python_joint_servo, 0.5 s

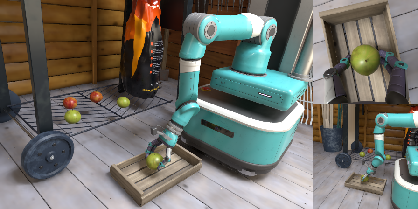R joints 15 85 103 12 -44 101, 455 -110 60, 48 -14 -87, -27 -96 0, 56, tips 0 -36 122, 10 34 123, -10 34 123. Torso joints 16. Camera 978 298 557, -71 -58 -39, -66 74 11
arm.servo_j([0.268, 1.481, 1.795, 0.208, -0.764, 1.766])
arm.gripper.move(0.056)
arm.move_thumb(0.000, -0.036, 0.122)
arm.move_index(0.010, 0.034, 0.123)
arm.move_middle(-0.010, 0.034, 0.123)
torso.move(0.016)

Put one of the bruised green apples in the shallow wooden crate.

arm.servo_j([0.268, 1.568, 1.704, 0.207, -0.760, 1.764])
arm.gripper.move(0.042)
arm.move_thumb(0.000, -0.033, 0.122)
arm.move_index(0.010, 0.031, 0.123)
arm.move_middle(-0.010, 0.031, 0.123)
